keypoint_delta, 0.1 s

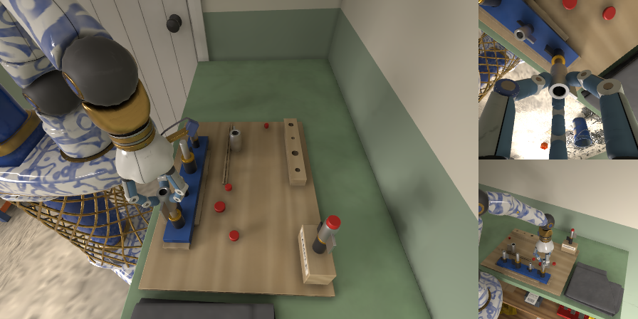R -162 387 248, -1 100 -1, 17 -1 -98, 21, tips 0 -17 147, 17 10 146, -17 10 146. Base. Camera 1402, -3 76 65, 100 4 0

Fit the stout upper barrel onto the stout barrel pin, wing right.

R500518500503500485498500515t500516492i482488489m518489490 B500500500
